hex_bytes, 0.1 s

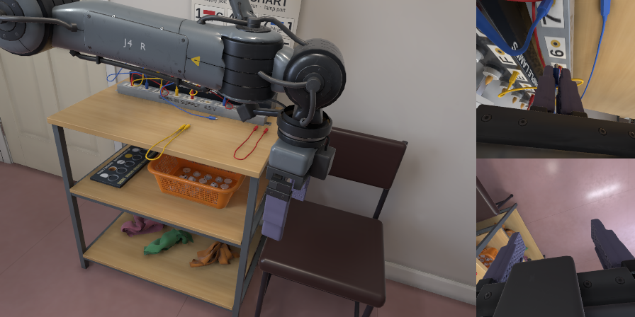R 102 331 407, 0 100 0, -45 0 -89, 94. L -66 457 1236, -36 84 41, -56 15 -81, 10. Base. Camera 564, 5 52 85, 100 -9 0

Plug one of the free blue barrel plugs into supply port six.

8008008008008008000008237D18547D17D98B0FFF800800800
